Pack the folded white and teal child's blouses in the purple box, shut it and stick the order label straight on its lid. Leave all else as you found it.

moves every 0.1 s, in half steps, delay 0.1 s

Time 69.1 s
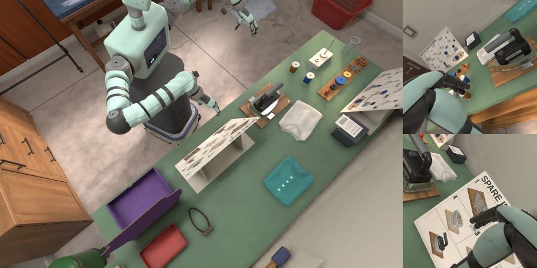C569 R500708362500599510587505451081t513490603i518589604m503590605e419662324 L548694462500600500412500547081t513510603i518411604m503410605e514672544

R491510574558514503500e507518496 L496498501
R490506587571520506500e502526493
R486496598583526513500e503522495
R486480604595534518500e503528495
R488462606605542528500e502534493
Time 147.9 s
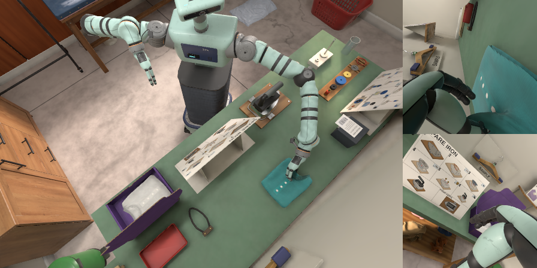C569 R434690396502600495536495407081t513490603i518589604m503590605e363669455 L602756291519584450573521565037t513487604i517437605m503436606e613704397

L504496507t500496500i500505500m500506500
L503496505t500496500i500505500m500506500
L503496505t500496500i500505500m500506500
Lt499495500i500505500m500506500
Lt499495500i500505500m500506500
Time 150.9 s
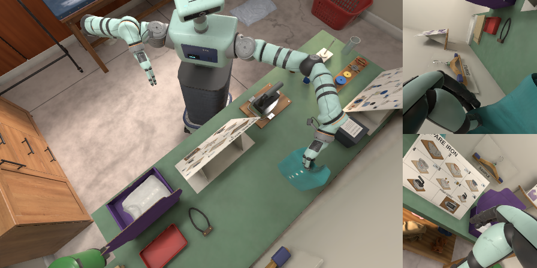C569 R434690396502600495536495407081t513490603i518589604m503590605e363670455 L596698291520585452575518563011t513476604i518454605m505452604e611681396

L453408536499506504500e494472499
L453408536499508504500
L453408536499508506500
L453410534499508506500
L455410533499506504500
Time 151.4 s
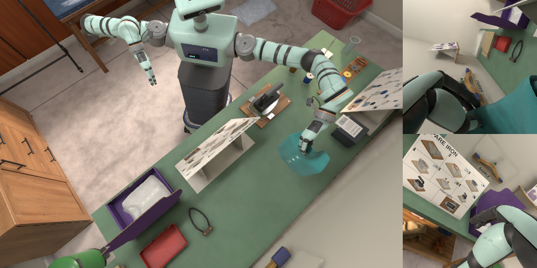C569 R434690396502600495536495407081t513490603i518589604m503590605e363669455 L583673300513586450578522558011t513476604i518454605m505452604e610674396

L455410535499506504500
L453408536499508506500
L451408536499508506500
L449412535499508504500
L442418534499512502500
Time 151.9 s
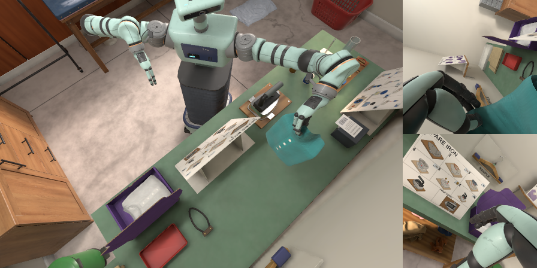C569 R434690396502600495536495407081t513490603i518589604m503590605e363669455 L571648309505586449581527553011t513476604i518454605m505452604e603668390

L430428533498516500500
L419438532498520499500
L412452529497526497500t504469486
L406464527497530495500
L401472524498532492500
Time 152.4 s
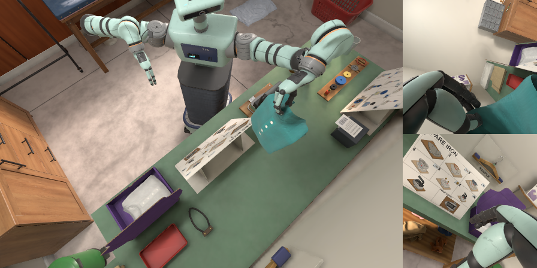C569 R434690396502600495536495407081t513490603i518589604m503590605e363669455 L550631317497585448589527538011t513476604i518454605m505452604e590658383

L403476523498532492500e442472481
L401480524496532493500
L401484526497530495500
L402494530499528496500
L407510532500526498500
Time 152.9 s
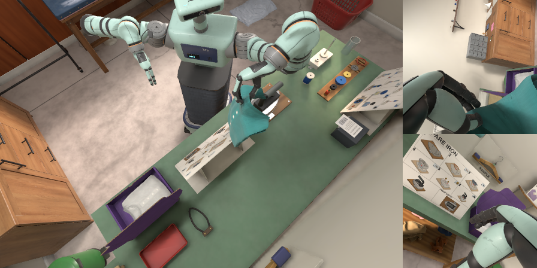C569 R434690396502600495536495407081t513490603i518589604m503590605e363669455 L522625323487585449597520509011t513476604i518454605m505452604e574651378

L412526537499522502500
L420540542499518506500
L428552544502514508500
L432560543502510508500
L433562545502510510500
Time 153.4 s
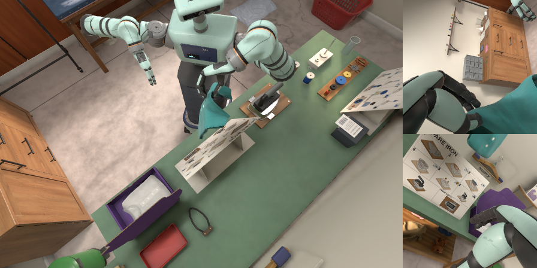C569 R434690396502600495536495407081t513490603i518589604m503590605e363669455 L498634333476584452597522491011t513476604i518454605m505452604e570657372

L433562545502512510500
L433562545502512510500
L433562545502510510500
L436560542502510508500
L441554539502510508500
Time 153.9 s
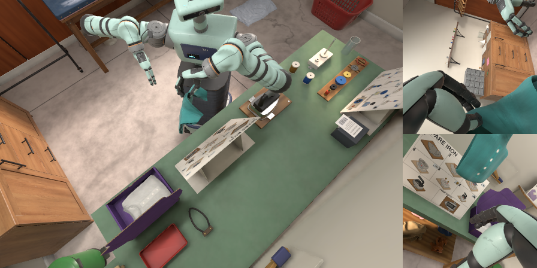C569 R434690396502600495536495407081t513490603i518589604m503590605e363669455 L478652345465583456594530482011t513476604i518454605m505452604e569669367

L454542532501506506500
L471528523501504504500
L487512513
L499502504500502502500
hold
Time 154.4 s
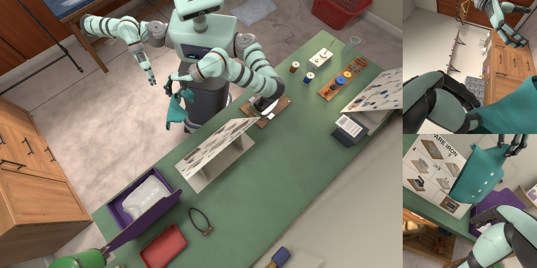C569 R434690396502600495536495407081t513490603i518589604m503590605e363669455 L467662352460581458591534478011t513476604i518454605m505452604e565675364

L502496501
hold
hold
hold
L504498501
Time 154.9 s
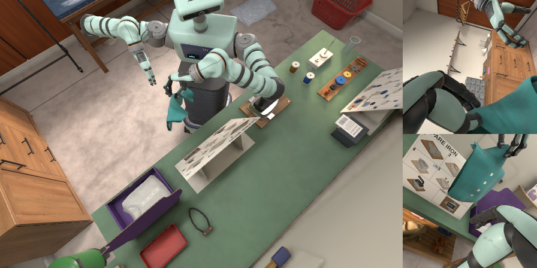C569 R434690396502600495536495407081t513490603i518589604m503590605e363669455 L467662352459581459591534477011t513476604i518454605m505452604e565675364

hold
hold
L503496503
hold
B500499501
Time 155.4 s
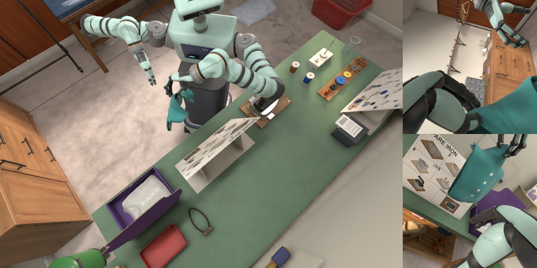C569 R434690396502600495536495407081t513490603i518589604m503590605e363669455 L467662351459581459591534477011t513476604i518454605m505452604e565676364

B502495503
B504490507
B506485511
Lt505469486i498520490m499510496 B508480514
B510475518
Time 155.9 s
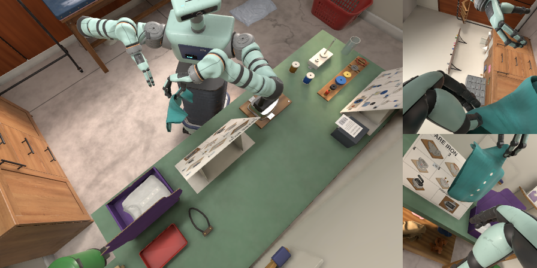C569 R431690393502600495538495408081t513490603i518589604m503590605e359669452 L465662350460581458592535480011t513476604i518454605m504452604e563676365

B512470522
B514465525
B516461528
Lt502469486i498521489m501507496 B518457531
B520453534
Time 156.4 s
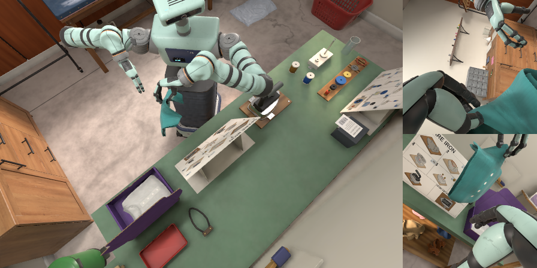C569 R419690384503600495547495412081t513490603i518589604m503590605e343669437 L457662344464581454593535488010t516476604i518453606m502453605e554676368

B521449536
B522447538
Lt501469486 B524444541
B526441543
B526438545
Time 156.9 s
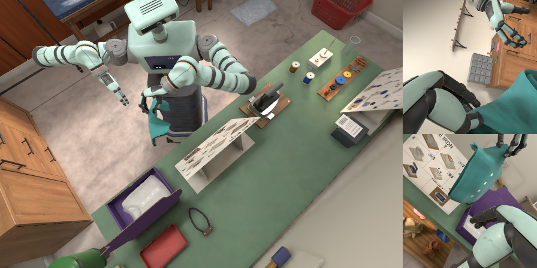C569 R401690368503600496559494420081t513490603i518589604m503590605e320669409 L445662334471581449594534502011t515476604i518453606m503453604e538676371

B527436546
Lt501470486m501508496 B528435547
B529434548
B529433548
B529433548
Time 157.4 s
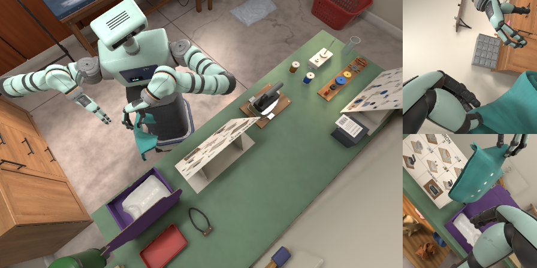C569 R383690344504600496573494432081t513490603i518589604m503590605e296669371 L432662318481581445592534519011t514476604i518453606m503452604e517676372

B529433549
B529434548
Lt500470486m501509496 B528435547
B527436547
B527437546
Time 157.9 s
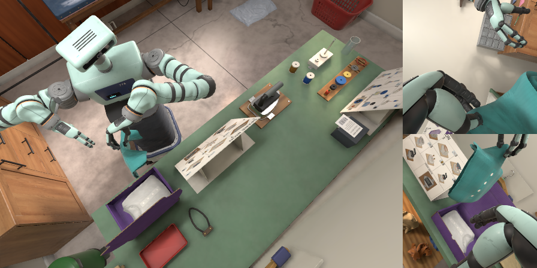C569 R370690317505600497584495446081t513490603i518589604m503590605e279669327 L423662300492581442587534536011t514476604i518453606m503452605e497676369

B526439544
B525442542
B524444540
B522447538
B521451536
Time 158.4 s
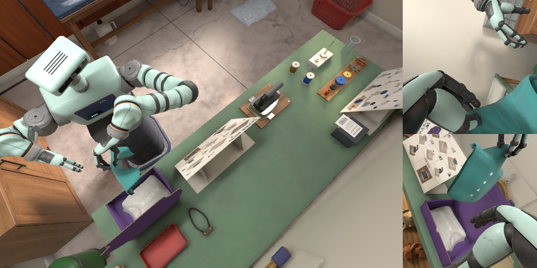C569 R363690291505600498592495461081t513490603i518589604m503590605e271669285 L417662283501581442580534549011t512476604i518454605m503451605e479676363

B519455533
L503496505500500500500 B517458530
B515462527
B514467524
B512472520
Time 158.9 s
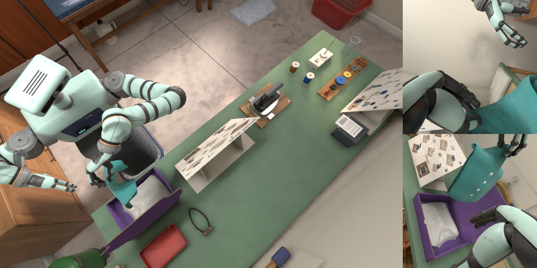C569 R360690272505600499596494472081t513490603i518589604m503590605e270669254 L415662271508581442574534559011t512476604i518454605m503451605e466675357

B509477517
Lm501511495 B507481514
B506486510
B503492506
hold
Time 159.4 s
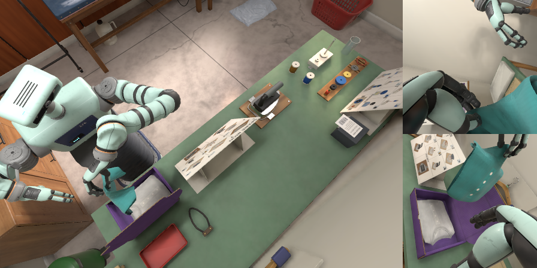C569 R360690263505600499597494477081t513490603i518589604m503590605e271669239 L415662265511581443570534562011t512476604i518454605m504451605e460675354

hold
hold
hold
hold
L490514492
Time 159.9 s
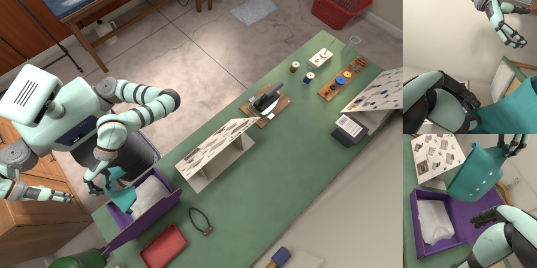C569 R360690263505600499597495477081t513490603i518589604m503590605e271669238 L415662266511581443570534562011t512476604i518454605m504451606e460675353

L480532486t504470487i498521490m500512494
L471552480500498500500
L465568473
L460578469
L459582467498498500500
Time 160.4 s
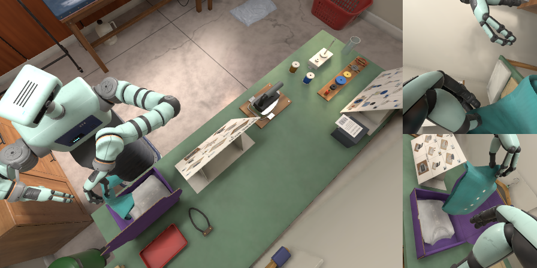C569 R360690263505600499597495477081t513490603i518589604m503590605e271669238 L408676259512582443570534563011t512476604i518454606m503452605e459681349

L463580468
L469580473
L474580477
L478578478
L483574481
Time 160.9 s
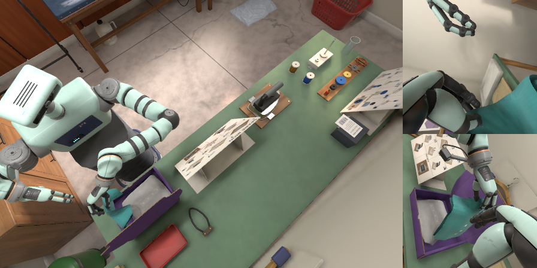C569 R360690263505600499597495477081t513490603i518589604m503590605e271669238 L400699250512581443569534564011t512476604i518454606m503452605e457695341

L489572486
L497564497
L506554509501500498500
L524540525503502495500
L542530537506504492500
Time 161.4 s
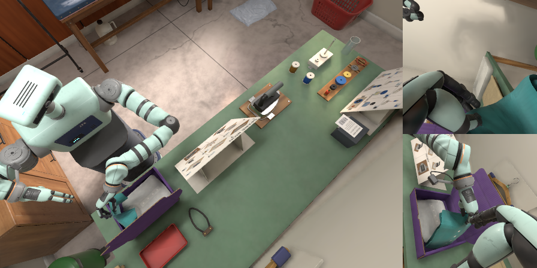C569 R360690263505600499597494477081t513490603i518589604m503590605e271669238 L399718249513582444569533564011t512476604i518454606m503452605e455708341

L550528544508504492500
L549530542510504489500
L545536541512502489500
L542540537512502489500e514508540
L539544534509502487500
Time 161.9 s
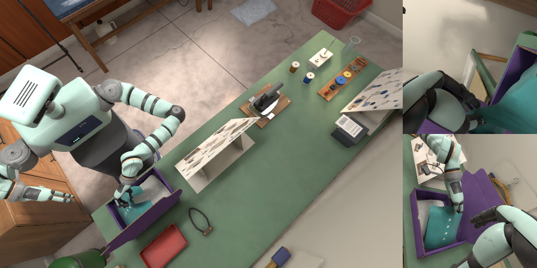C569 R360690263505600499597494477081t513490603i518589604m503590605e271669238 L412728260519585450574521564011t513476604i518454606m503452605e461708354

L534548531509502487500
L529550526510502489500
L522550522510502489500
L516548517506500492500
L511546512
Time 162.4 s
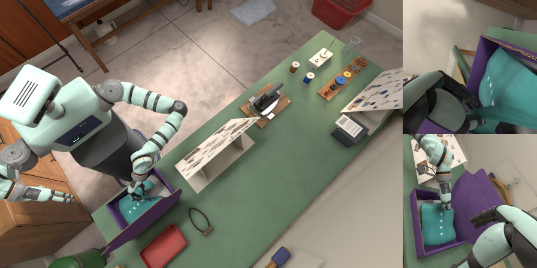C569 R360690263505600499597495477081t513490603i518589604m503590605e271669238 L420742267527586457577508564011t513476604i518454606m503452605e463712362

L506540507499500502500
L501532504497500505500
L499518502
hold
hold
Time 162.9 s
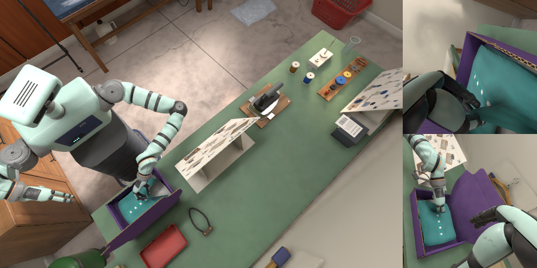C569 R360690263505600499597495477081t513490603i518589604m503590605e271669238 L422751268525586456576510564011t513476604i518454606m503452605e462718365

hold
L499496502498500500500t501484495i499511495m501506497
Lt499500500i500501500m500501500
Lt500501500i500499500m500499500
Lt500501500i500498500m500498500
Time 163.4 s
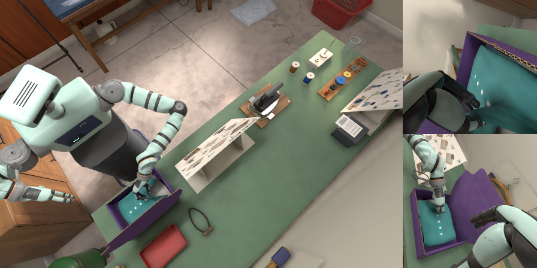C569 R360690263505600499597495477081t513490603i518589604m503590605e271669238 L422751268525586455576511564014t512478604i517453606m503451606e462718366

Lt500501500i500498500m500497500
Lt500502500i500497500m500497500
Lt500506500i500489500m500491500
Lt500510500i500484499m500487500
Lt500511500i500484499m500486500
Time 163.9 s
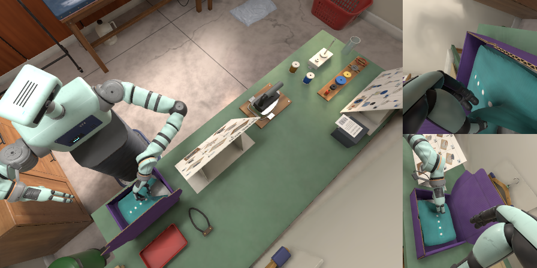C569 R360690263505600499597495477081t513490603i518589604m503590605e271669238 L422751268525586455576511564025t512483604i517445606m503444606e462718366

Lt500506500
Lt500502500
hold
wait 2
L504490507
L511474514
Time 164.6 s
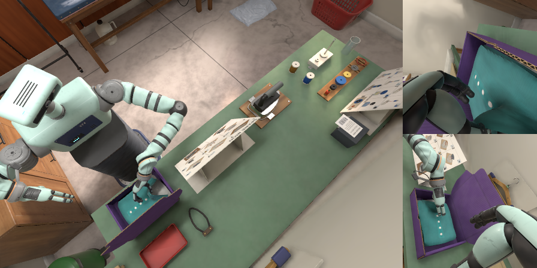C569 R360690263505600499597495477081t513490603i518589604m503590605e271669238 L422751268525586455576511564045t512490605i517432605m503432606e462718366

L514468517506500492500
L517472519515500484500
L517478519519500477500
L516486515523500474500
L513492513525500474500
